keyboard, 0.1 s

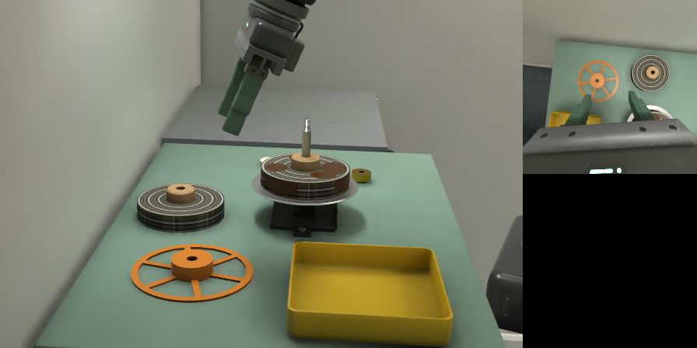R -31 256 901, -38 92 -5, -12 1 99, 62. Camera 441, 1 34 94, 100 -2 0

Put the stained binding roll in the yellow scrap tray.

> d14 r1 w17 e1
